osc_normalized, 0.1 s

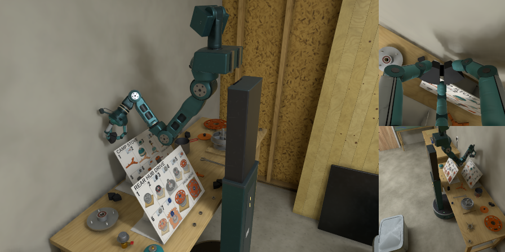R 551 144 343, 43 13 -89, 4 -99 -13, 43, tips 0 -29 151, 26 15 151, -27 16 151. Base. Camera -440 1099 996, 44 -80 -42, -88 -47 -2

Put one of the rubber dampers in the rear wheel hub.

[-0.002, -0.146, 0.049, 0.026, -0.033, -0.096, 0.61, 0.000, 0.000, 0.000, 0.000, 0.000, 0.000, 0.000, 0.000, 0.000, 0.000, 0.000, 0.000]
